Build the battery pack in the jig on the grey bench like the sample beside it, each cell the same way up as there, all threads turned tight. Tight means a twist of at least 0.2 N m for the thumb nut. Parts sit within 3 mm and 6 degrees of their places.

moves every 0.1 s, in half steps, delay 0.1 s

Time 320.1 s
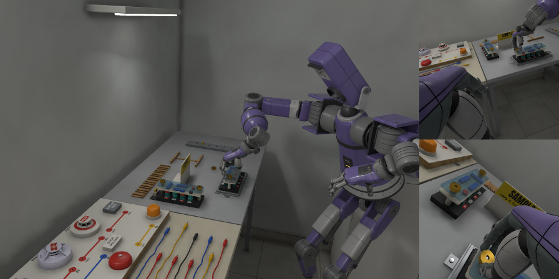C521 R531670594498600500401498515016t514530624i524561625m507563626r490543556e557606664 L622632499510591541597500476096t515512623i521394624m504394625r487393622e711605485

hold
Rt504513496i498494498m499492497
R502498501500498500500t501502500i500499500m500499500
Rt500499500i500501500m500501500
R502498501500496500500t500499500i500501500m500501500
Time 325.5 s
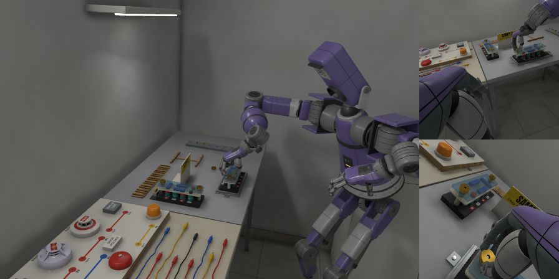C521 R531670593498600500400498503015t512532623i525561624m506564625r490543556e558605667 L622632499510591541597500476096t515512623i521394624m504394625r487393622e711605485

R500498500500508500500
R500498500500508500500
R500498500500506500500
R500498500500506500500
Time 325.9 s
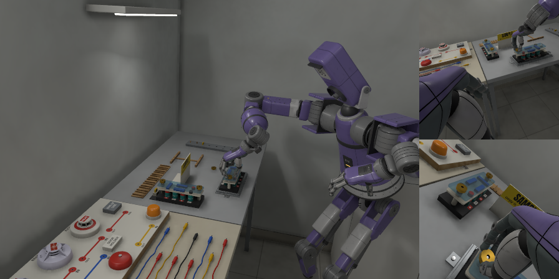C521 R531670594498600500400498507015t513532623i525561624m506564625r490543556e558605666 L622632499510591541597500476096t515512623i521394624m504394625r487393622e711605485

R500498500500508500500e497492492
R500498500500508500500
R500498500500506500500
R500498500500506500500
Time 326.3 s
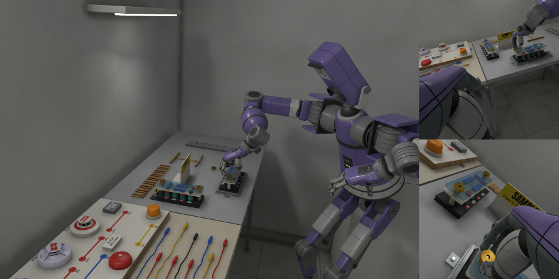C521 R531670594498600500401498511015t514532623i525561624m506564625r490543556e557604665 L622632499510591541597500476096t515512623i521394624m504394625r487393622e711605485

R500498500500508500500t513531485i496485494
R500498500500508500500
hold
hold
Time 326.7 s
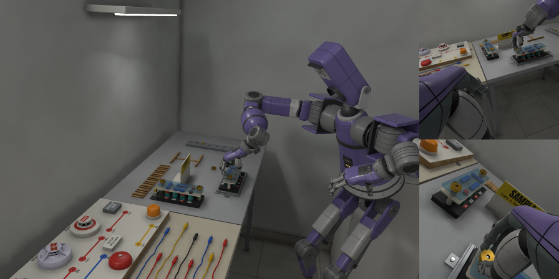C521 R531670594498600500401498515015t516532623i524561625m506564625r490543556e557604664 L622632499510591541597500476096t515512623i521394624m504394625r487393622e711605485

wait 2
R500498500500500500500t507522491i497489496m500488495
R499498502502498501500t502507498i499497499m500496499
R499498502502498501500t500499500i500501500m500501500
R501498503500498500500t500499500i500501500m500501500
R501498503500498500500t501499500i500502500m500502500
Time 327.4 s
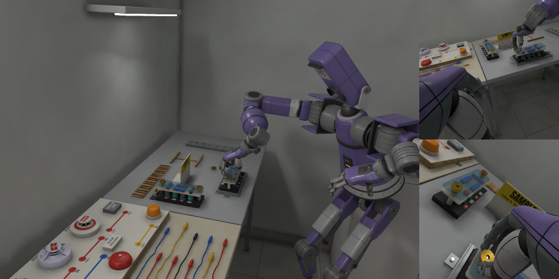C521 R531670594498600501401498513018t516530624i524562625m506565625r490543556e557604664 L622632499510591541597500476096t515512623i521394624m504394625r487393622e711605485

R500498500500498500500t501499500i500502500m500502500
R500498500500496500500t500493500i500506500m500506500r500499502
R500498500500490500500t499492500i499507500m500505500r500499505
R502500501500460500500t499495500i499505500m500502500r500499506
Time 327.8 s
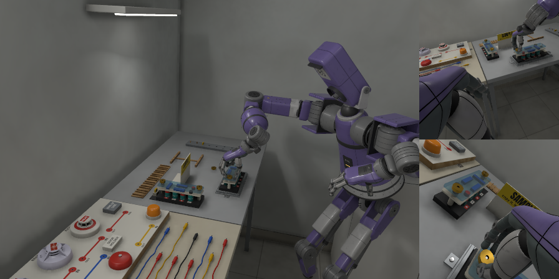C521 R531670594498600500401498511024t516528624i524566625m506568625r490543556e557604665 L622632499510591541597500476096t515512623i521394624m504394625r487393622e711605485

R501502503501426498500r500499505
R500502504499404497500r500499505e538496585
R499502502498402499500r500499504
R500500500497436501500r500499503
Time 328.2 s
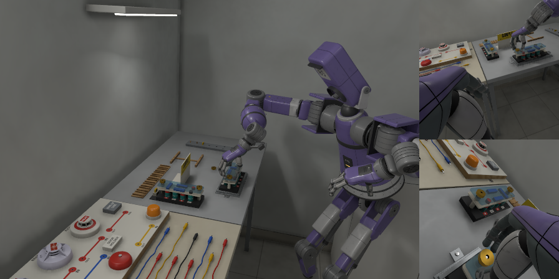C521 R531670594499600500406499465033t516523624i523571625m506570625r490541563e562604676 L622632499510591541597500476096t515512623i521394624m504394625r487393622e711605485

hold
hold
hold
hold
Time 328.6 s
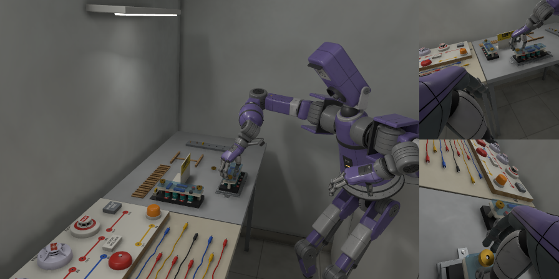C521 R531670594498600499420498441033t515523624i523571625m506570625r490540566e565604682 L622632499510591541597500476096t515512623i521394624m504394625r487393622e711605485

hold
Rt500504500i500496500m501495500
R500502500500502500500
R500502500500504500500m500495500
Rt499503501i500496501m500494500
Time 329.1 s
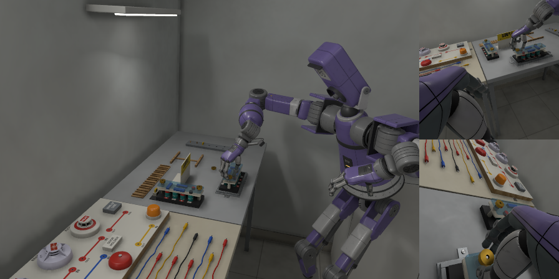C521 R531670594498600499419498441026t516526624i523567625m507566626r490540566e565604682 L622632499510591541597500476096t515512623i521394624m504394625r487393622e711605485

R500500500500504500500i500496500m500500499
Rt500503500i500495500m500500499
R502502501500506500500t500505500i500496500
R500500500500512500500t500506500i500499500
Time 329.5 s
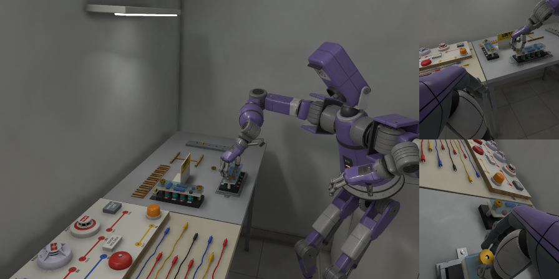C521 R531670594498600499417498444022t515528625i524565626m506565625r490540566e565604681 L622632499510591541597500476096t515512623i521394624m504394625r487393622e711605485

R500500500500518500500t500501500i500497499
R501502498500522500500t502513496i499491497m500494498r500500499e490492482
R501502498500526500500t504525490i498485495m499488495r500500497
R501500498500526500500t506534484i497481493m499484493
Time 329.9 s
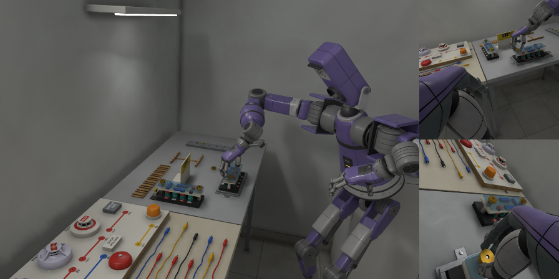C521 R531670594498600499410498456018t513531624i524563626m506564625r490540565e564604679 L622632499510591541597500476096t515512623i521394624m504394625r487393622e711605485

R500500500500524500500r500500497
R498500499502524501500i496480492m499484493r500500497
R498500499502524501500t509532486
R498498499500522500500t510532486i495481493r500500497
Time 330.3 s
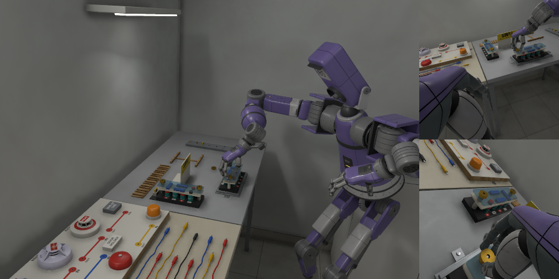C521 R531670594498600500404498472015t510533623i525562625m505564624r490540561e562604675 L622632499510591541597500476096t515512623i521394624m504394625r487393622e711605485

R498498499500520500500
R500500500500514500500t513533485i496482493r500501497
R500500500500510500500
R499498502500508500500
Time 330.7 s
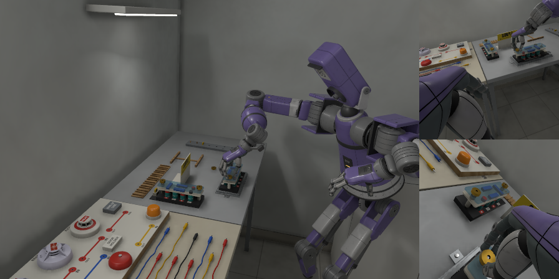C521 R531670594498600499401498484015t508532623i524561625m505564624r490541558e560604672 L622632499510591541597500476096t515512623i521394624m504394625r487393622e711605485

R500500500500508500500t516533485r500501499
R500500500500508500500
R500498500500508500500
R500500500500508500500t517534485r500501499
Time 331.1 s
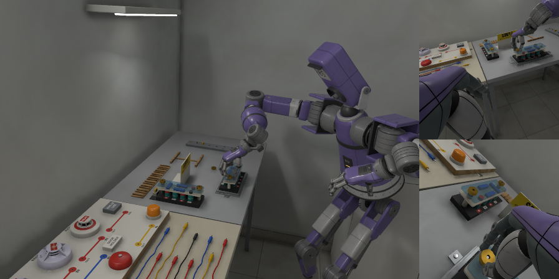C521 R531670594498600499401498489015t509532623i525561625m505564624r490542557e560604671 L622632499510591541597500476096t515512623i521394624m504394625r487393622e711605485

R500500500500508500500
R500498500500508500500
R500500500502508501500t518534484i496482492
R500500500500508500500
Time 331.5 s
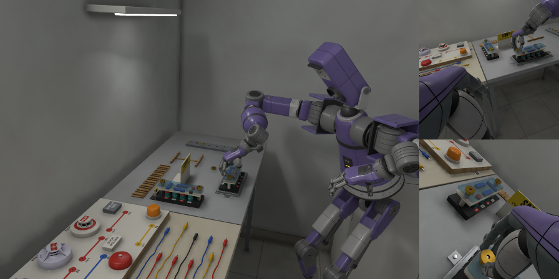C521 R531670594498600500400498494015t509532624i525561625m505564624r490543556e559604670 L622632499510591541597500476096t515512623i521394624m504394625r487393622e711605485

R500498500500508500500
R500500500500498500500
hold
Rt504531485i496482493m501483492
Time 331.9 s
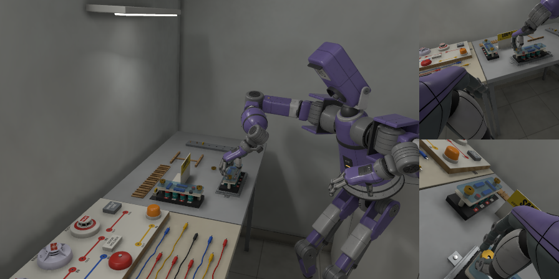C521 R531671593498600500400498494013t522534624i525560625m505564625r490543556e559605669 L622632499510591541597500476096t515512623i521394624m504394625r487393622e711605485

Rt498526488i496482493m501482492
Rt491512494i497488495m500488495
Rt490511495i497489496m499490496
Rt489505499i498492498m499494498
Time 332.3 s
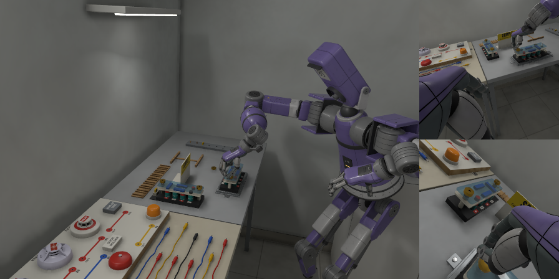C521 R530670593497600499400497494000t529551617i523554623m506556623r490543556e559604669 L622632499510591541597500476096t515512623i521394624m504394625r487393622e711605485

Rt489499501i500495499m500496499
R506500505t489495503i500496499m500498500
R506496505t488494503
R506492505t488492504i500496499m500498500
R506488505t488492504i500497499m500498499
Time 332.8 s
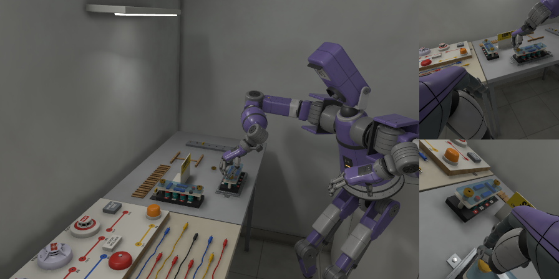C521 R530669593497600499400497495000t528550619i523556625m506558625r490543556e559604669 L622632499510591541597500476096t515512623i521394624m504394625r487393622e711605485

R506482505t488491504m500498499r500500501
R505480502i500497499m500498499r500499502
R502486501t496497501r500499503
Rr500499503
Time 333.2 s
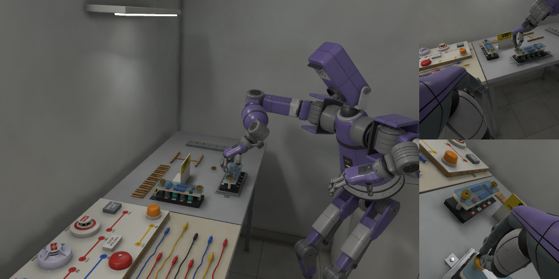C521 R531666594497600500400497495000t517541623i523554624m506557624r490542557e559603670 L622632499510591541597500476096t515512623i521394624m504394625r487393622e711605485

R498500499t499499501i501500501m500499501r500498508
Rt499501501i500498501m500497501
hold
Rt500499500i500499500m500501500r500500502
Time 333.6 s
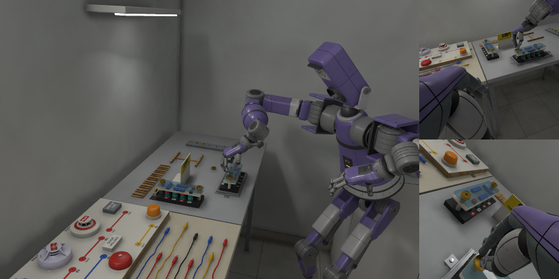C521 R531666594498600500400498495000t515540624i524553625m506556625r490540565e559603670 L622632499510591541597500476096t515512623i521394624m504394625r487393622e711605485

R500500500500490500500t500491500i500510500m500508500
R500500500500476500500t500485500i500516500m500513500
R499500502500468500500t500484500i500517500m500514500
R501500503500466500500i500511500
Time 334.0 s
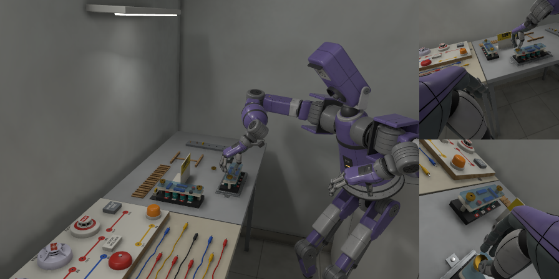C521 R531666594498600500401498484018t515531624i524563625m506564625r490540566e560603672 L622632499510591541597500476096t515512623i521394624m504394625r487393622e711605485

R502500501500466500500
R500500500500466500500
R499500502498466499500
R499500502498466499500
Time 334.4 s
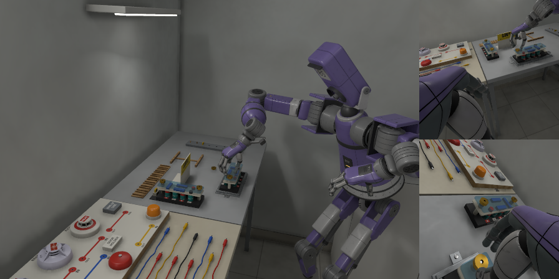C521 R531666594498600499409498459033t515523624i524571625m506571625r490540566e563604678 L622632499510591541597500476096t515512623i521394624m504394625r487393622e711605485

R500500500500468500500e510494516
R500500500500468500500
R500500500500466500500
R501502503501466498500
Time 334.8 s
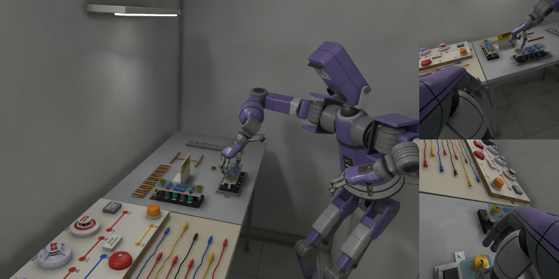C521 R531665594498600499421497438034t515523624i524571625m506571625r490540566e566603682 L622632499510591541597500476096t515512623i521394624m504394625r487393622e711605485

R499500502500476500500
hold
hold
R500504500
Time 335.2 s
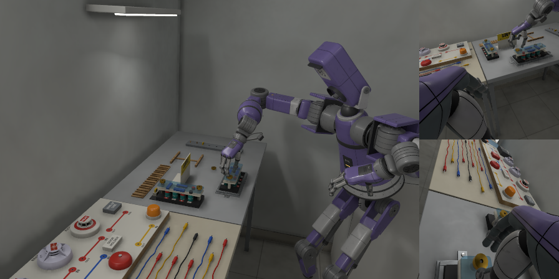C521 R531666594498600499431498428034t515523624i524571625m506571625r490540566e567603684 L622632499510591541597500476096t515512623i521394624m504394625r487393622e711605485

R500510500
R500516500501500498500
R500520500
R500520500
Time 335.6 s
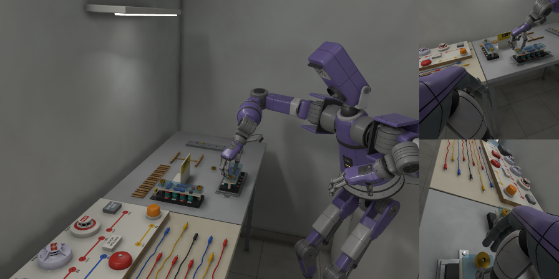C521 R531668594499600499431498428034t515523624i524571625m506571625r490540566e567604684 L622632499510591541597500476096t515512623i521394624m504394625r487393622e711605485

R500514500
hold
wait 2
Rt500504500i500495500m500495500
R500500500499502502500
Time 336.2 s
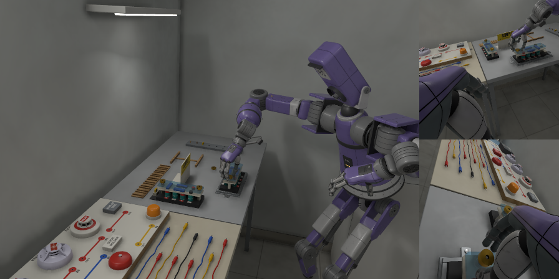C521 R531670594499600499431498428034t515523624i524571625m506571625r490540566e566605684 L622632499510591541597500476096t515512623i521394624m504394625r487393622e711605485

R500500500499504502500t500504500i500495500
Rt500503500i500495500m500495500
R500502500500504500500t500503500i500495500m500495500
Rt500503500i500495500
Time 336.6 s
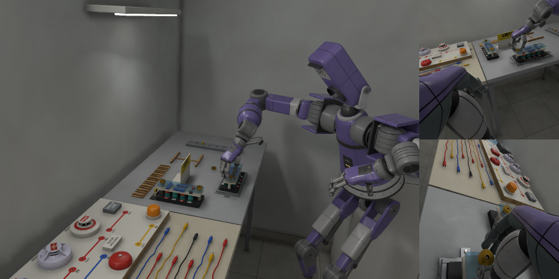C521 R531670594498600498430498429024t515527624i524565625m506566625r490540566e566605684 L622632499510591541597500476096t515512623i521394624m504394625r487393622e711605485

R502502501501506498500t500503500i500499500m500501500
R502502501501512498500t500501501m500501500
R500502500500518500500t501511497i499493497m500493497r500500499
R500500500499524502500t503523492i498485495m499485494r500500497
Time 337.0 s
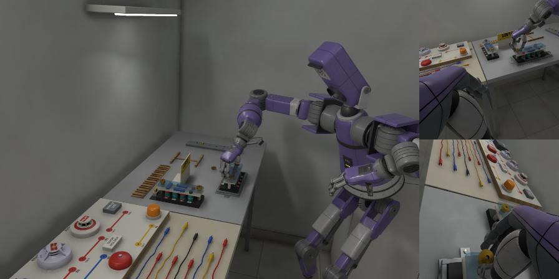C521 R531670594499600499426498433021t514529624i524563626m506565626r490540566e566605683 L622632499510591541597500476096t515512623i521394624m504394625r487393622e711605485

R500502500500526500500t505533486i497481493m499481492e491496485
R500500500500526500500r500500497
R500500500500524500500t506532486i496482493m500482492r500500497
R500500500500524500500
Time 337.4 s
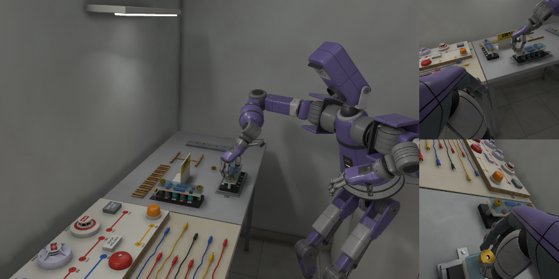C521 R531670594498600499415498447015t513531624i525560625m505562625r490540563e565605681 L622632499510591541597500476096t515512623i521394624m504394625r487393622e711605485

R500500500500524500500t508531486r500500497
R500500500500522500500
R500500500500522500500t511532486r500501497
R500500500502522501500
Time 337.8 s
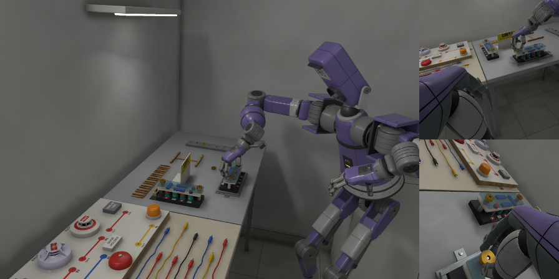C521 R531670593498600499408498462015t510532623i524560625m506563625r490540559e563606678 L622632499510591541597500476096t515512623i521394624m504394625r487393622e711605485

R499500502502522501500
R499500502500520500500t514532486i497484494m499481491r500501498
R499500502500518500500
R501500503500514500500t516532485i496485494m498480490r500501499
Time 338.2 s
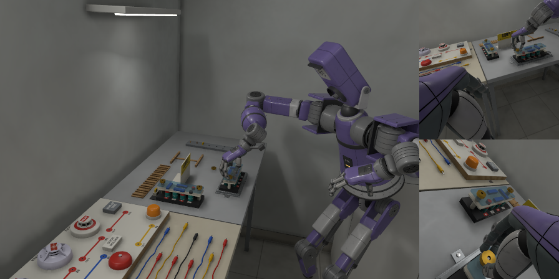C521 R531670593498600499403498476014t508532623i525558625m507563626r490541557e561606674 L622632499510591541597500476096t515512623i521394624m504394625r487393622e711605485

R501500503500510500500
R499500502500508500500t518532485r500501500e496492489
R500500500501506498500e496492494
R499500502501506498500
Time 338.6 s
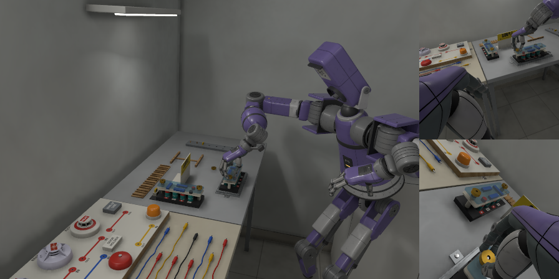C521 R531671593497600499401497484014t510532623i525559625m506563625r490542556e560606672 L622632499510591541597500476096t515512623i521394624m504394625r487393622e711605485

R499500502500508500500
R501500503500508500500
R502500501500508500500t518533485i496483493
R502500501500508500500
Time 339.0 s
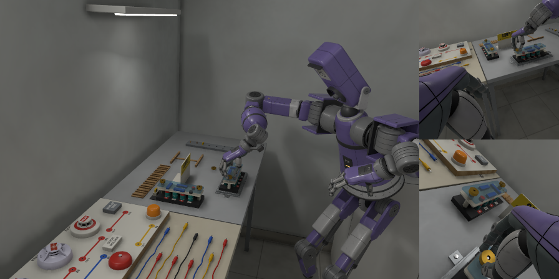C521 R531670593498600499401498487014t510532623i525559625m506563625r490543556e560606671 L622632499510591541597500476096t515512623i521394624m504394625r487393622e711605485

R500500500500500500500
R500500500
Rt518533484i495483492
hold
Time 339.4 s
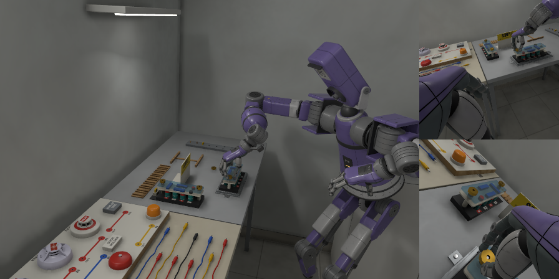C521 R531670594497600499401497488014t511532623i526559625m506563625r490543556e560606671 L622632499510591541597500476096t515512623i521394624m504394625r487393622e711605485

hold
R501500498500500500500t515530487m499482492
Rt508514496i497493498m499492497
R500500500500498500500t500499500i500501500m501500500
Rt500499500m500501500
R500500500500498500500t501499500i500502500m500501500
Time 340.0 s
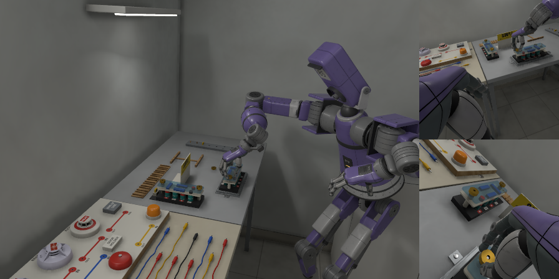C521 R531670594497600499401497486016t511530624i526559625m506563626r490543556e560606672 L622632499510591541597500476096t515512623i521394624m504394625r487393622e711605485

R500498500t501499500i500502500m500502500
R500486500500504500500t501497500i500504500m500503500
R498474504t502492500i499511500m500508499r500498504
R494472517500492500500t503494500i498510499m500506499r500497506
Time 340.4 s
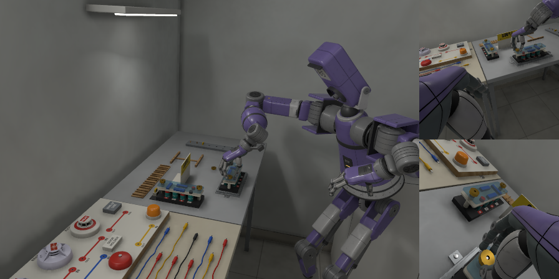C521 R531669594497600499401497486021t511528624i527562625m506566626r490543556e560606672 L622632499510591541597500476096t515512623i521394624m504394625r487393622e711605485

R488474541500474500500i498506500m500502499r500497507
R481484566499454497500t502500500m500499500r500499506
R477494586500440496500t501501501i499499501
R474502591501434498500
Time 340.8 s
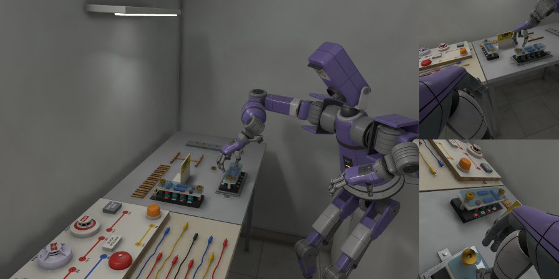C521 R528664601498600499405498469034t514522624i525571625m506571625r490540563e566604684 L622632499510591541597500476096t515512623i521394624m504394625r487393622e711605485

R476506588500436500500
R476510583500440500500r500500501
R475512579500442500500
R476514577501444498500
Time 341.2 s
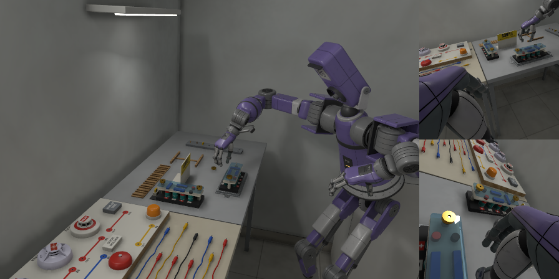C521 R523665620500600499429499430032t515523625i524570626m506571625r490540565e581607700 L622632499510591541597500477096t515512623i521394624m504394625r487393622e711605485

R477518580501442498500
R476522582500440500500
R478530582500438500500
R477540586502434501500e464500473
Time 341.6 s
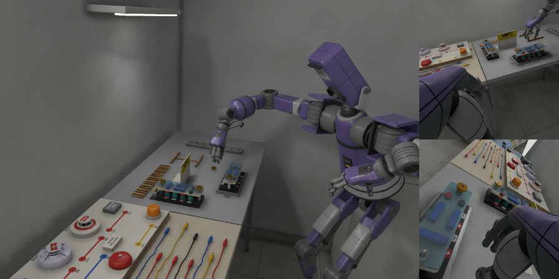C521 R518669637501600499463499407032t515523625i524570626m506571625r490540566e583608702 L622632499510591541597500477096t515512623i521394624m504394625r487393622e711605485

R478548573500442500500e462504463
R482546549499462502500
R493546525502480501500
R498532510
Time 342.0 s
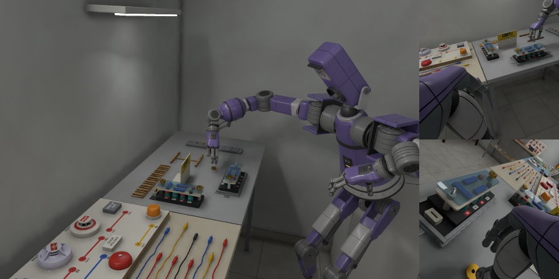C521 R513678652501600499501499400032t515523625i524570626m506570625r490540566e576610696 L622632499510591541597500477096t515512623i521394624m504394625r487393622e711605485

R499518502
R499506502500500500500
hold
R500500500
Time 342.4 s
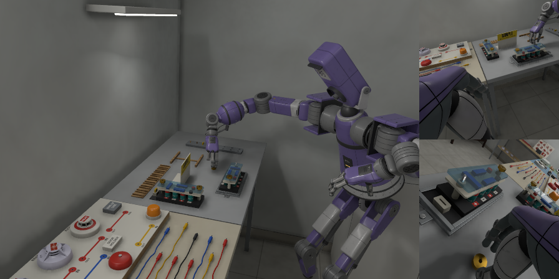C521 R513683653501600500504500400032t515523625i524570626m506570625r490540566e575611694 L622632499510591541597500476096t515512623i521394624m504394625r487393622e711605485

hold
R500506500t500499500i500501500m500501500
R500514500
R501520498
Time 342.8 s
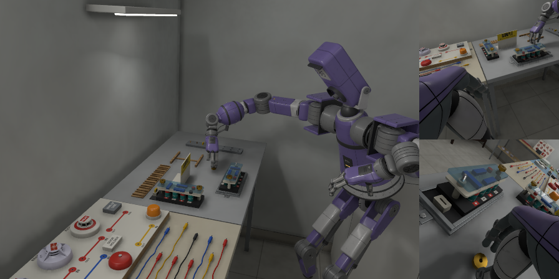C521 R513684653501600500504500400033t515523625i524571626m506571625r490540566e575611694 L622632499510591541597500476096t515512623i521394624m504394625r487393622e711605485

R501520498502500501500
R500516500
R500512500
R500508500
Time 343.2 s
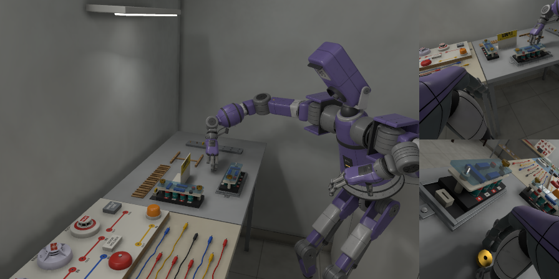C521 R513688653500600500504500400034t515522625i524571626m506571625r490540566e574613693 L622632499510591541597500476096t515512623i521394624m504394625r487393622e711605485

hold
hold
Rt500504500i500496500m500498500
Rt500506500i500494500m500495500
Rt500506500i500494500
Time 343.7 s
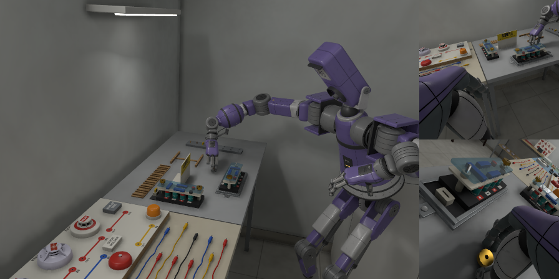C521 R513688653500600500504500400031t515524625i524570626m506570625r490540566e574613693 L622632499510591541597500476096t515512623i521394624m504394625r487393622e711605485

Rt500506500i500494500m500495500
Rt500505500i500494500m500495500
Rt500501499i500496499m500495500
Ri499499499m500495500
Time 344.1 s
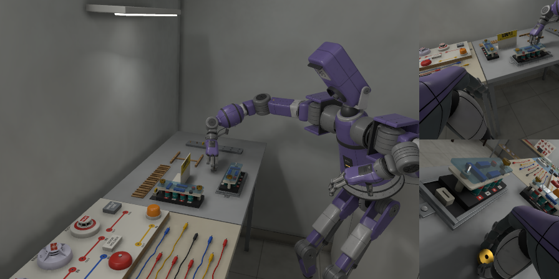C521 R513688653500600500504500400020t514529625i524564626m506564625r490540566e574613693 L622632499510591541597500476096t515512623i521394624m504394625r487393622e711605485

Rt501500499m500495500
Ri499499500m501500500
Rt501507499i500496499m500499499r500500499
Rt500512497i500494498m500498498r500500497
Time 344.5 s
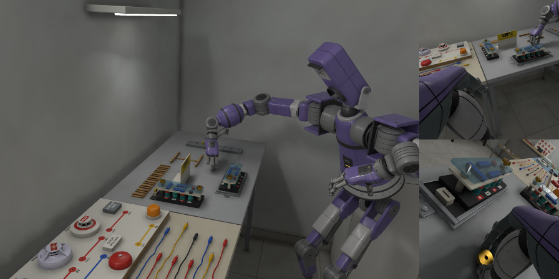C521 R513688653500600500504500400020t515527624i523564625m507561625r490540566e574613693 L622632499510591541597500476096t515512623i521394624m504394625r487393622e711605485

Ri500495499
Rt501510498i499495499m500496499r500500497
R500494500r500500497
R501484498i499494498
